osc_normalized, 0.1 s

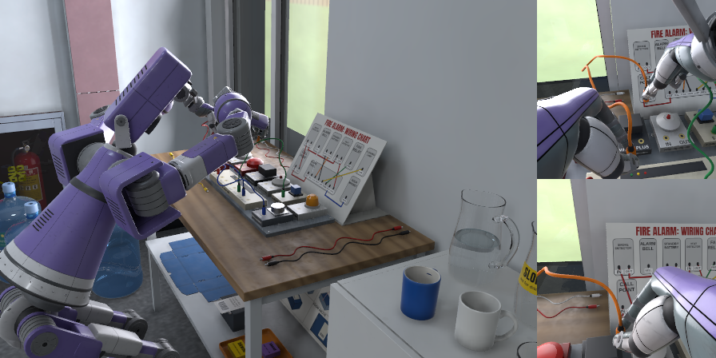R 694 96 1006, 33 37 -87, 78 -63 2, 0, tips 16 36 125, 16 58 127, 7 45 64, -10 42 57. L 595 179 1004, -4 -49 -87, -100 7 1, 0, tips 15 -36 124, 16 -58 125, 7 -45 64, -10 -43 57. Base. Camera -476 -1328 1552, 61 71 -36, 76 -65 1

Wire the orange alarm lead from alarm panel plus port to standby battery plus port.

[0.000, 0.004, -0.133, 0.003, 0.005, 0.000, 1.00, 0.000, 0.000, 0.000, 0.000, 0.000, 0.000, 0.000, 0.000, 0.000, 0.000, 0.000, 0.000, -0.002, 0.001, -0.133, 0.000, 0.000, 0.000, 1.00, 0.000, 0.000, 0.000, 0.000, 0.000, 0.000, 0.000, 0.000, 0.000, 0.000, 0.000, 0.000, 0.000, 0.000, 0.000]
